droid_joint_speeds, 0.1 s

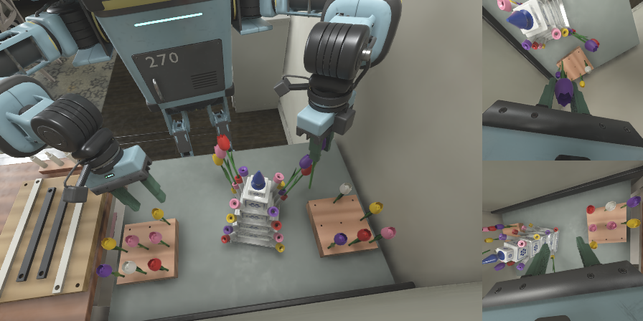R joints 110 39 -92 103 -94 72 70, 523 -132 391, 32 22 -92, -5 -97 -25, 52. L joints 117 40 -91 90 91 -95 79, 536 246 445, 18 7 -98, -50 86 -3, 27. Torso joints 502. Base. Camera 763 27 853, -52 11 -85, 26 97 -3

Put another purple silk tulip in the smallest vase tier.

[-0.03, -0.01, -0.02, -0.02, 0.00, -0.02, -0.01, 0.52, 0.26, -0.17, 0.09, 0.45, 0.16, -0.16, 0.58, 0.76, 0.006, 0.000, 0.000, 0.00]
